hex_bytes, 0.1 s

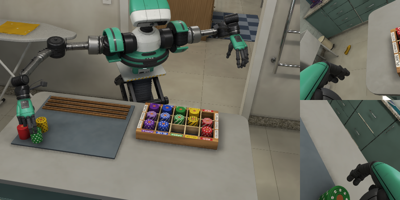R -535 958 1203, 0 100 1, 36 0 -93, 71, tips 15 4 124, 23 89 126, 6 90 125, -10 40 66, -21 40 59. L 466 764 1549, 0 100 0, -35 0 94, 96, tips 15 12 123, 21 -106 124, 4 -106 125, -13 -107 122, -28 -104 102. Base. Camera 1057, 1 55 83, 100 -2 0

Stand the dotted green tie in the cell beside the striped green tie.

82680582C8008008004B67FF8258008007E48008007D9801800800800800800800800800800800800800000800800800800800800800800800800800800800800800800800800
